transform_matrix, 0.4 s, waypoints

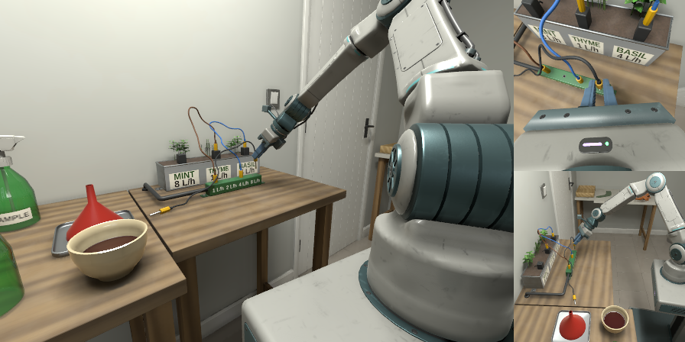R 678 -84 970, 59 33 -73, 51 -86 2, 13. Base. Camera -54 315 1117, 85 -46 -24, -48 -88 0
matrix: 0.626 0.508 0.592 0.678 0.383 -0.861 0.334 -0.084 0.680 0.018 -0.733 0.970; gripper: 0.013
base: 0.000 0.000 0.000

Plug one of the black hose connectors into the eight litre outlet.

matrix: 0.621 0.492 0.609 0.686 0.350 -0.870 0.347 -0.079 0.701 -0.002 -0.713 0.959; gripper: 0.000
